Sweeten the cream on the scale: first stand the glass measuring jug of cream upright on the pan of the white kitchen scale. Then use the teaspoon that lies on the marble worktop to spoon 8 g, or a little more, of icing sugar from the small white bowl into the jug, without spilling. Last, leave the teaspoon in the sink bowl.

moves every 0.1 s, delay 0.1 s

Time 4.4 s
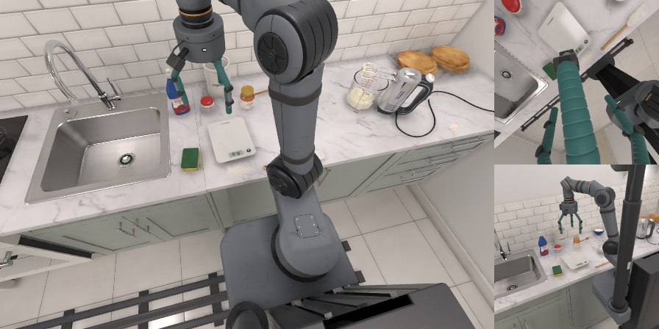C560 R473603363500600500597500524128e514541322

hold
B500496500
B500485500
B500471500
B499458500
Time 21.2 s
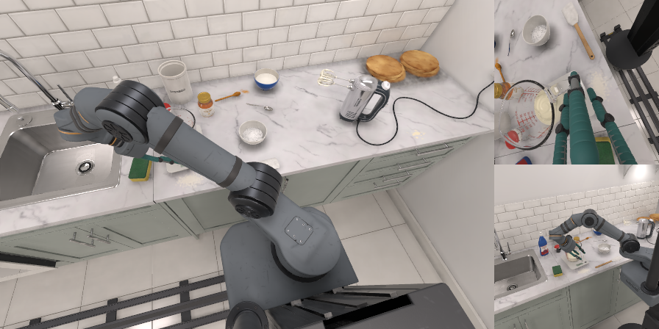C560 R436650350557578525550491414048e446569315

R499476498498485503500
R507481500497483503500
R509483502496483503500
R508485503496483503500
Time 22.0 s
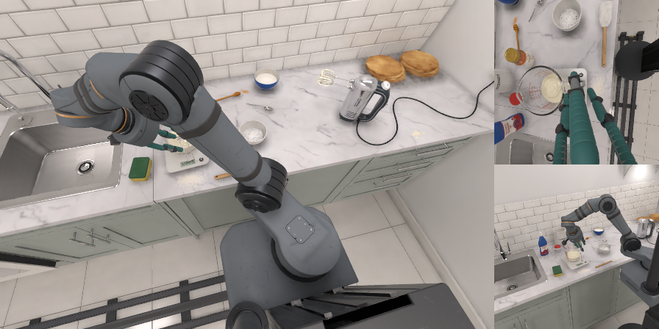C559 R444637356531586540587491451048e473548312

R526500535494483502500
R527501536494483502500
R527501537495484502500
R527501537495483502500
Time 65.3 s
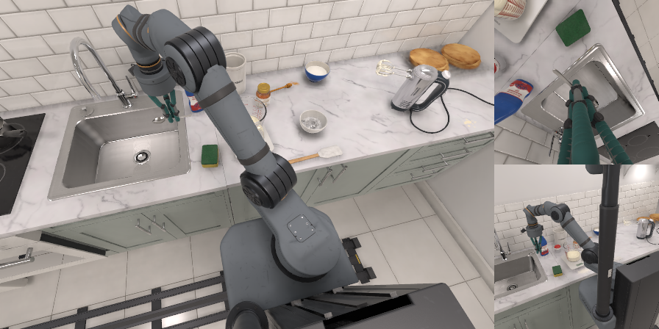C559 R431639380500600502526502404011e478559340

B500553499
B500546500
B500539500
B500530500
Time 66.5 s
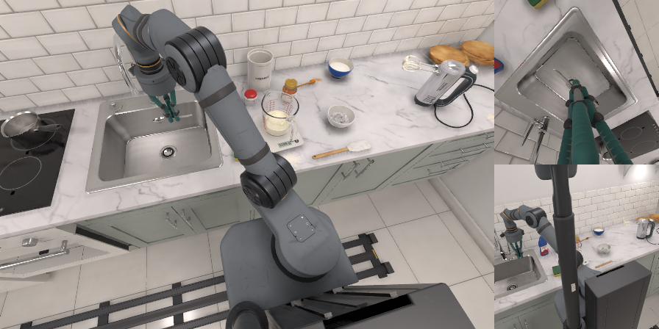C560 R432639380500600502526502404011e475558339

R500518500
R499531500
R498540500
R498548500
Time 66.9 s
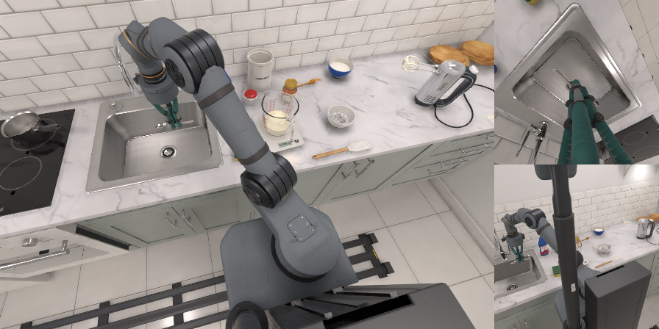C560 R431652380500600501526501404011e472561340

R498551501
R499552501
R499552501
R499552500
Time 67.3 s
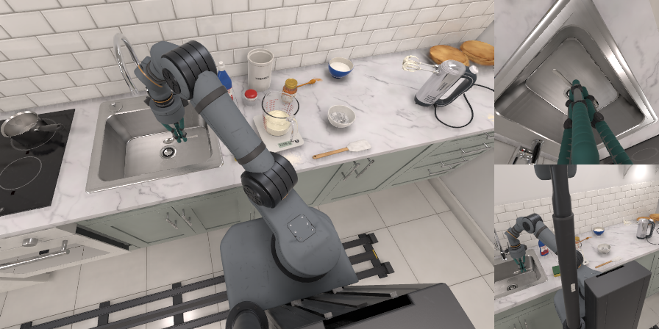C560 R430675380501600501526501404011e467570345

R500552500
R500553500
R500552501
R499551501
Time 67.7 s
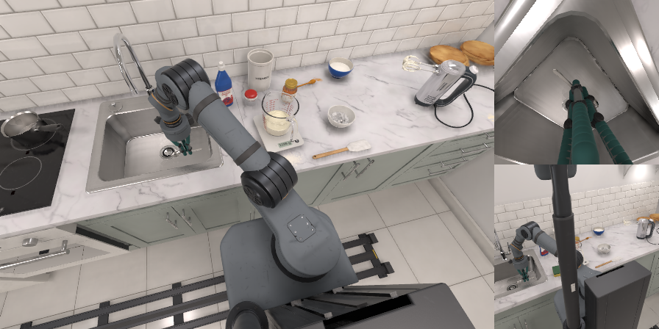C560 R431698380501600501526501404011e462584350

R499549501
R499542501
R500534501
R500524501
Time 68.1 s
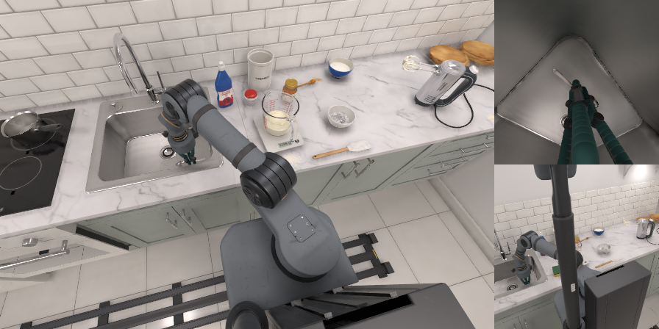C560 R431716380501600501526501404011e459595353

R500518501
R500509500
hold
R500500500
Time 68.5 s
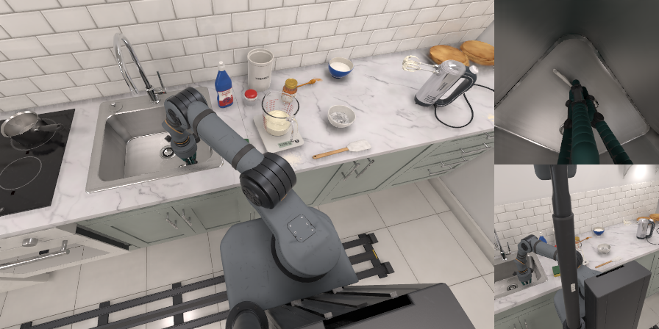C560 R431722380500600502526502404011e458602354

hold
hold
R500502500
R500503500
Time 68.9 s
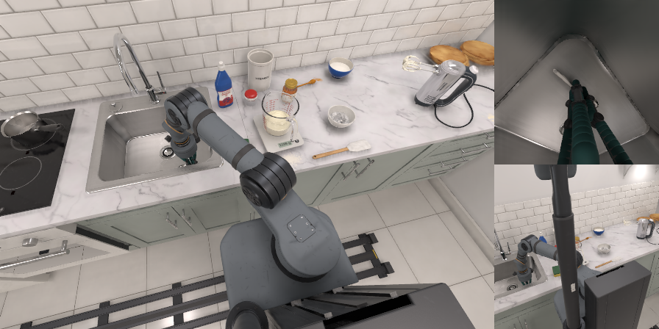C560 R431722380500600502526502404011e458603354

R500504500
R500504500
R500505500
R500505500
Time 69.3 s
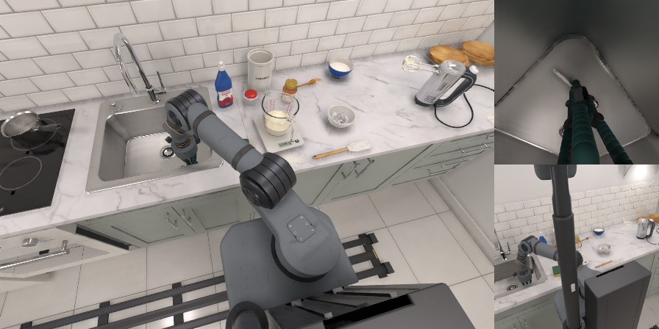C560 R431724380500600502526502404011e458604354

R500504500
R500500500
hold
hold
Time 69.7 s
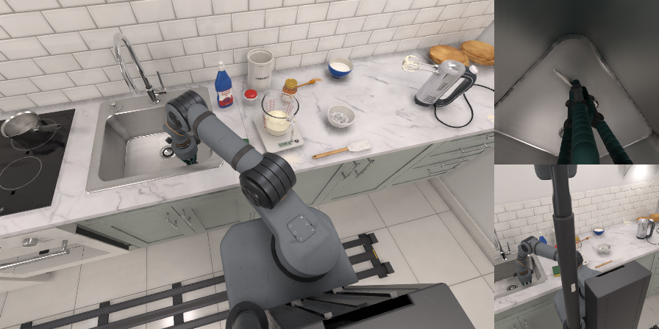C560 R430725380500600502526502404011e458605354

hold
hold
hold
R500499501500500500540
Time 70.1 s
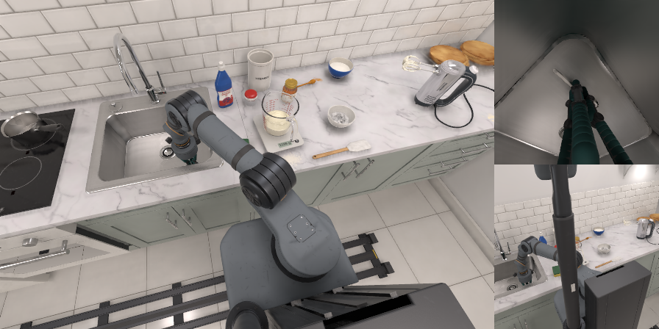C560 R430725380500600502526502404011e458605354

R500499501500500500540
R500499500500500500540
R500499500500500500540
R500492500500500500540
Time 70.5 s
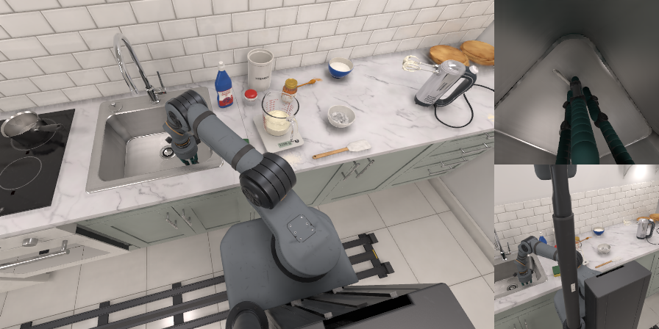C560 R430724380500600502526502404034e458604354

R500482500500500500540
R500469500500500500540
R501459500500500500538
R500452499
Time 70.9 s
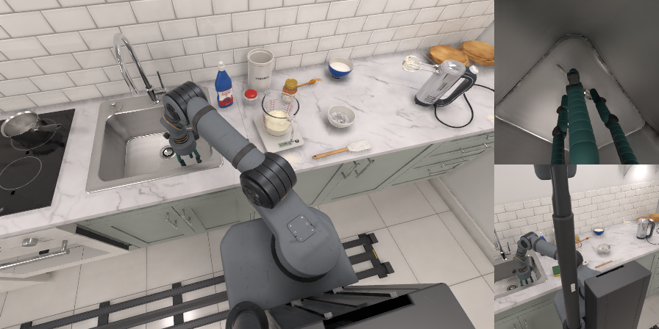C560 R431712380499600502526503404070e460593353

R500449498
R500447497
R501447495
R502448493
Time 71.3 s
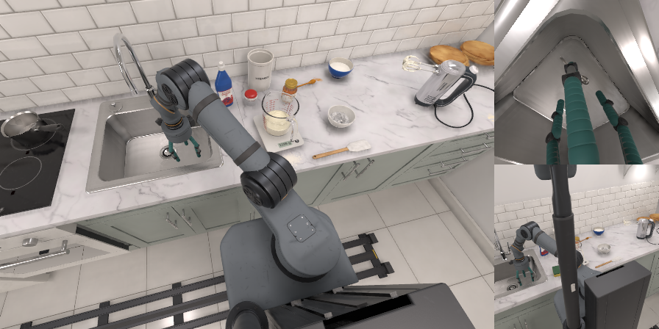C560 R431692379499600503526503404090e463580349

R502449490
R502452489
R502458490
R502469493
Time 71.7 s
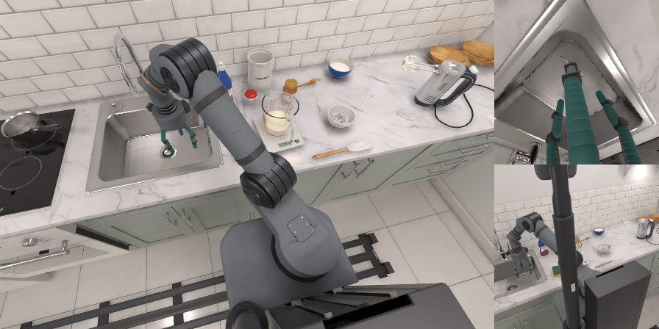C559 R432670376499600503526503404090e469565342

R501479496
R500490498
hold
hold
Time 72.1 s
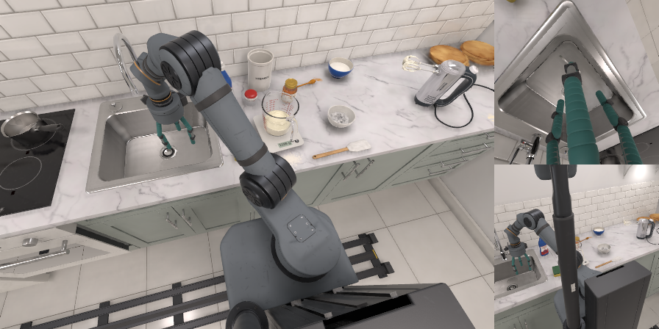C560 R432662374500600502526502404090e472560338

hold
hold
hold
hold
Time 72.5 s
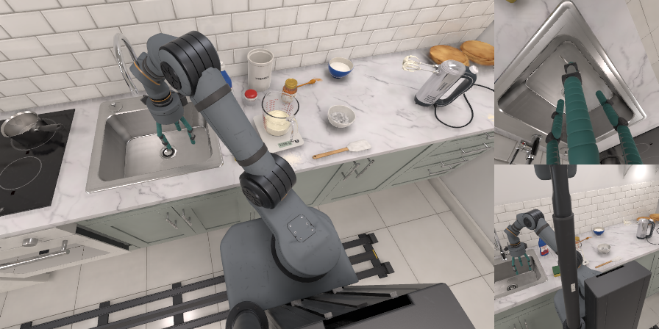C560 R432662374500600502526502404090e472560338

hold
hold
hold
hold
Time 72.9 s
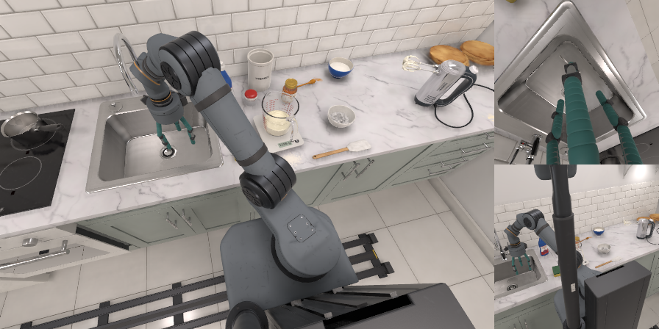C560 R432662374500600502526502404090e472560338

hold
hold
hold
hold
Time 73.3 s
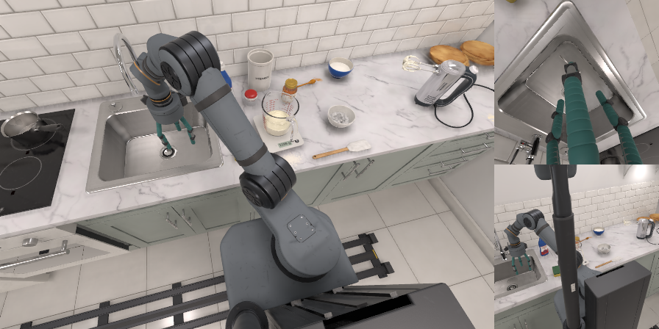C560 R432662374500600502526502404090e472560338

hold
hold
hold
hold
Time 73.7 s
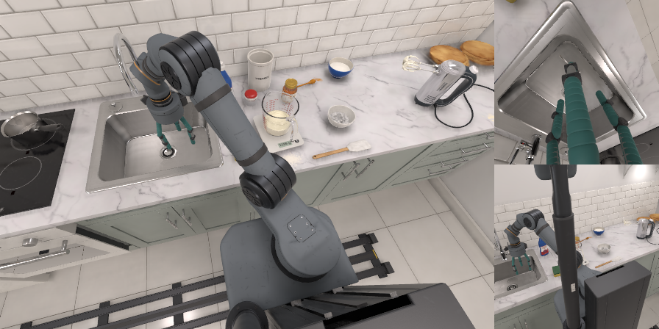C560 R432662374500600502526502404090e472560338

done
